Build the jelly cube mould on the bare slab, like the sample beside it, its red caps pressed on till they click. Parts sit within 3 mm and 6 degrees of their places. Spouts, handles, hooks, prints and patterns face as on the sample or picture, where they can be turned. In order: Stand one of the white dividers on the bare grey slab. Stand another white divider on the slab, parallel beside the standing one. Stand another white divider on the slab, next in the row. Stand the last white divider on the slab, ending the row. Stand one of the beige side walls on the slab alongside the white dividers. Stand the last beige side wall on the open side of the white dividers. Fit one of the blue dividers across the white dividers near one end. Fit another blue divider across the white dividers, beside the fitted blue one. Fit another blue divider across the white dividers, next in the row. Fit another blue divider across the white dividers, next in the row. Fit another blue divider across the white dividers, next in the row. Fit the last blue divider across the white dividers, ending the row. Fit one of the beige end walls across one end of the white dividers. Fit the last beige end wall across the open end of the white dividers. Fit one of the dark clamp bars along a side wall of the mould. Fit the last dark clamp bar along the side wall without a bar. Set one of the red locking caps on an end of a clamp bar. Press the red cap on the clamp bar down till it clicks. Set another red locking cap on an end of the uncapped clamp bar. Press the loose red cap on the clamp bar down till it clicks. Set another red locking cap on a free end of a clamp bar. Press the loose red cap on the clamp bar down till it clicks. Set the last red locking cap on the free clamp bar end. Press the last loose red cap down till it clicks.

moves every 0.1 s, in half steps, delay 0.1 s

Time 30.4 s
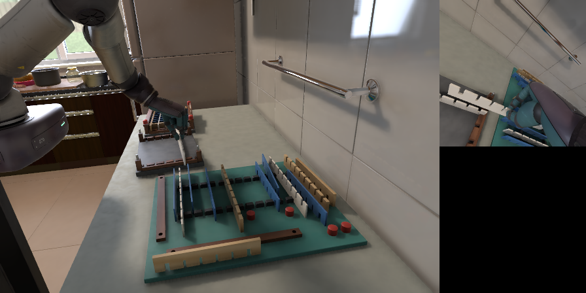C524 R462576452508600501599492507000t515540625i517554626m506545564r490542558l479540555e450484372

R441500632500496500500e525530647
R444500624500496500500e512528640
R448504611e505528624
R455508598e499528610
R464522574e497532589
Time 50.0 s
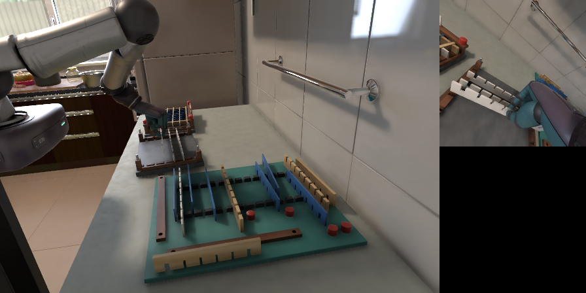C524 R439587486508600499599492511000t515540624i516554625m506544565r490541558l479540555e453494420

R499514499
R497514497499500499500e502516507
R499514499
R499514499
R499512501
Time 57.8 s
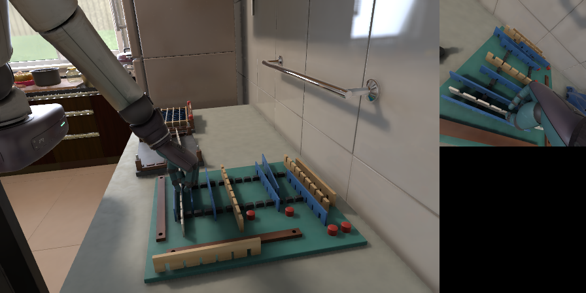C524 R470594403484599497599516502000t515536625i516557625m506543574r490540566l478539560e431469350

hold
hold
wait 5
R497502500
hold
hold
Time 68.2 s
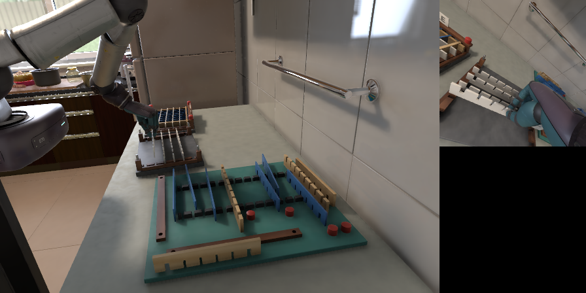C524 R431586485509600500599491510000t515539625i517553626m506545564r491541558l480541555e446482427

R497514497499502496500
R497514497499502496500
R499514499
R499514499497500497500
R499514499
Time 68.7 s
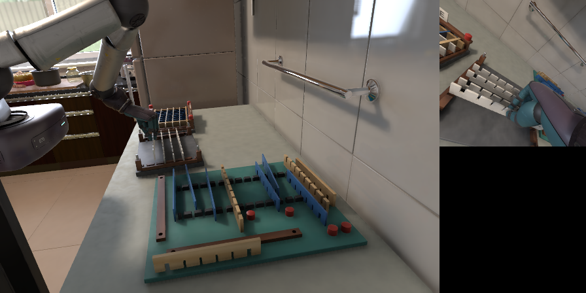C524 R431589485511599499599489509000t515539625i517553626m506545564r491541558l480541555e446484431

R497514497
R497514497
R497510500
R499506501
R497506503
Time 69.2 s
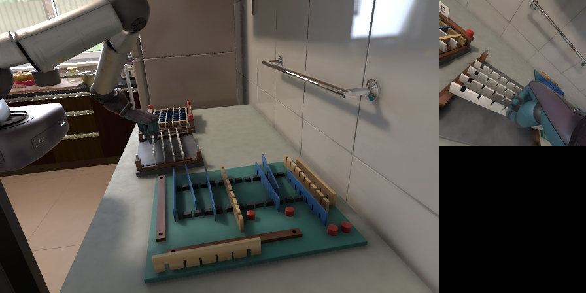C524 R431592485512599498599489510000t515539625i517553626m506545564r491541558l480541555e445486433

R499506501
R499508499504500501500
R499508496
R500510494507500501500
R500512494
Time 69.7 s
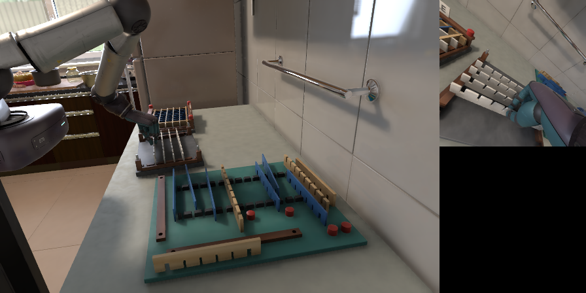C524 R431593485511599499599489509000t515539625i517553626m506545564r491541558l480541555e446488433

hold
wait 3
R499500496t501507498i501494498
R499502496t500502499i500498499
Rt500499500i500501500
R499498499t500497500i500503500
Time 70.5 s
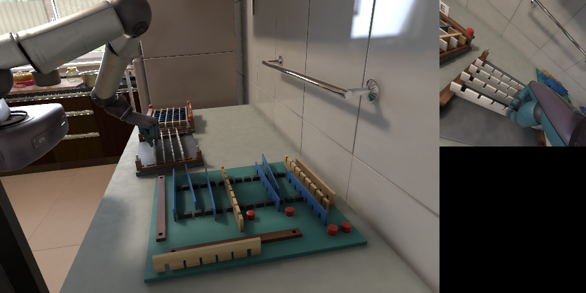C524 R431595485511599501599489509000t515539625i517554626m506545564r491541558l480541555e446489433

R499480499t500495500i500505500
R500456497t500483499i499517499m500500502r500499502l500500502e500474480
R505422489t500486499i498515499m500499507r500498503
R517400477t500491500i499510500m500499507r500499506
R542412448t500498500i499502500m500500506l500500502
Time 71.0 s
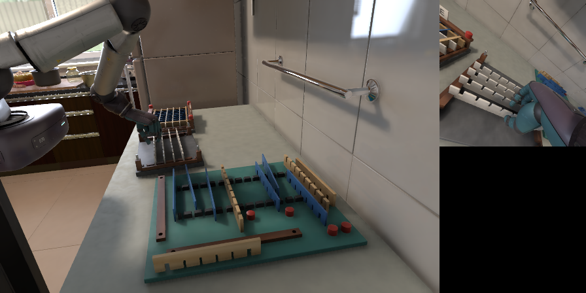C524 R432590484511599501599489509016t515526624i516568625m506544566r491540560l479540556e446485430

R565440421501502501500m500500504e507430381
R585472398r499500502e509448367
R594490388m500500502l500499501e509460361
R597498382e501466361
R599502381r500500501e492468364
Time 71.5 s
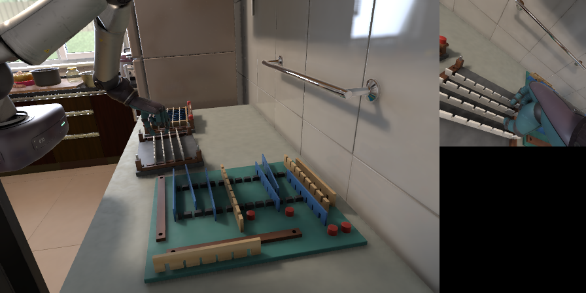C524 R443579471510599502599490508019t515523624i515570625m506543573r490540565l479540558e447473409

R599504381499502501500l500499501e484470370
R599504381e477472374
R599504381e470474382
R600504380e464478387
R600504380500502500500e462482396
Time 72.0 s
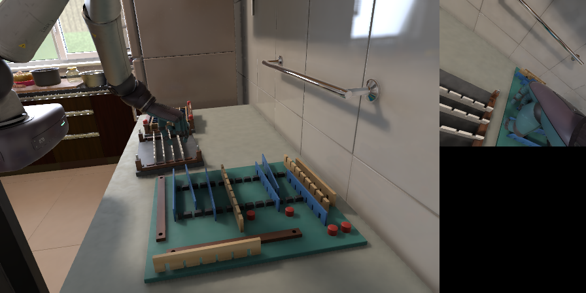C524 R463580449510600501599490508019t515523624i515570625m506543574r490540566l479539560e444467384

R600504382e462486407
R600502382e462490416
R599504384500502500500e465494424
R594504388e471498435
R587508395e477504447
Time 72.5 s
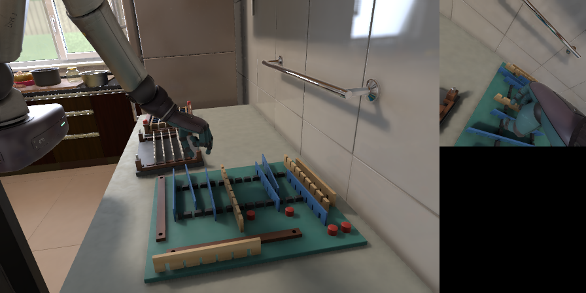C524 R482581427509600501599491507019t515523624i515570625m506543574r490540566l479539560e437464367

R576512407e487512456
R568520418e495520462
R554528433500500500500e505530469
R542536448e512538473
R526540467e517540477
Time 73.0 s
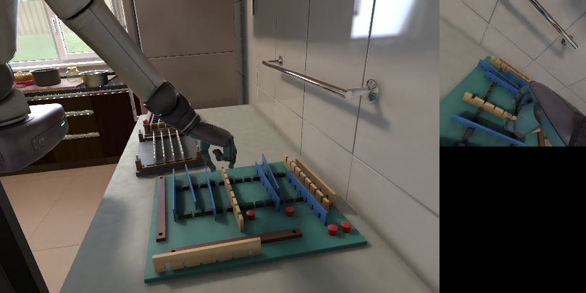C524 R497584409509600501599491506019t515523624i515570625m506543574r490540566l479539560e434466358

R514538483e517540483
R506526491e514530488
R501514496500502500500e508518494
Re503508497
hold
